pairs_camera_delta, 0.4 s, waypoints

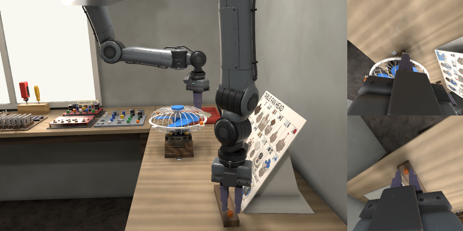R 149 233 737, 4 97 26, -94 -5 33, 23. L 108 -40 1266, 4 96 26, 71 16 -69, 0. Base. Camera 473, -4 -96 -26

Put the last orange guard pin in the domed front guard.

R: position x=-3 y=+11 z=+3 rotation rx=-0.1 ry=-0.1 rz=+0.0 | L: position x=+0 y=+0 z=+0 | base forward=+0 left=+0 turn_left=+0.0
